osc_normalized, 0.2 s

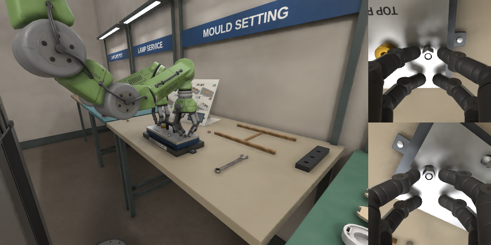R 488 -94 70, 0 0 -100, -55 84 0, 20, tips 19 -18 147, 18 18 146, -18 18 147, -18 -18 146. L 485 121 71, 0 0 -100, 4 100 0, 18, tips 18 16 147, 18 -18 147, -18 -12 145, -18 12 145. Base. Camera 62 -655 325, 57 77 -29, 80 -60 -3

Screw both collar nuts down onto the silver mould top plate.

[0.000, 0.000, 0.000, 0.000, 0.000, 0.000, 0.69, 0.000, 0.000, 0.000, 0.000, 0.000, 0.000, 0.000, 0.000, 0.000, 0.000, 0.000, 0.000, -0.012, 0.046, 0.002, 0.000, 0.001, 0.661, 0.68, 0.000, 0.000, 0.000, 0.000, 0.016, 0.000, 0.000, -0.018, 0.008, 0.000, 0.008, 0.006, 0.000, 0.000, 0.000]
